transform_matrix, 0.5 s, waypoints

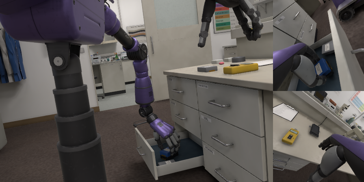R 652 118 798, 0 0 -100, 100 0 0, 168, tips 26 -19 216, 37 182 218, 7 183 219, -22 184 213, -49 181 180. L 373 768 58, 14 13 -98, -67 74 0, 73, tips 27 -31 218, 36 -130 220, 7 -130 219, -22 -130 213, -49 -128 191. Camera 330 -869 780, -7 99 -15, 99 5 -14
right matrix: -0.001 1.000 -0.001 0.652 1.000 0.001 0.000 0.118 0.000 -0.001 -1.000 0.798; gripper: 0.168; thumb: 0.026 -0.019 0.216; index: 0.037 0.182 0.218; middle: 0.007 0.183 0.219; ring: -0.022 0.184 0.213; little: -0.049 0.181 0.180
left matrix: -0.731 -0.668 0.142 0.373 -0.656 0.744 0.126 0.768 -0.190 -0.001 -0.982 0.058; gripper: 0.073; thumb: 0.027 -0.031 0.218; index: 0.036 -0.130 0.220; middle: 0.007 -0.130 0.219; ring: -0.022 -0.130 0.213; little: -0.049 -0.128 0.191

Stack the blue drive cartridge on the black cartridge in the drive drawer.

right matrix: -0.001 1.000 0.000 0.652 1.000 0.001 0.000 0.118 0.000 0.000 -1.000 0.798
left matrix: -0.731 -0.668 0.141 0.372 -0.654 0.745 0.132 0.769 -0.193 0.004 -0.981 0.057; gripper: 0.091; thumb: 0.027 -0.021 0.218; index: 0.037 -0.143 0.220; middle: 0.007 -0.142 0.219; ring: -0.022 -0.143 0.213; little: -0.048 -0.143 0.191
